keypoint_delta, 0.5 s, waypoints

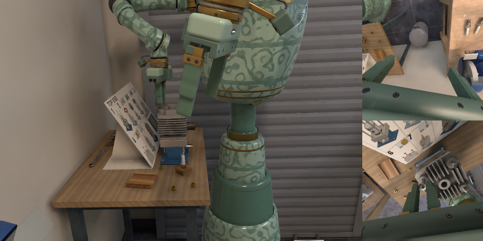R -85 235 995, -1 100 -1, 38 1 92, 15. L 25 98 420, -24 96 11, -41 0 -91, 110. Base. Camera 485, -1 31 95, 100 4 0

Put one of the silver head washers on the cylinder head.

R500504500502501505499500497 L500500500 B500500500
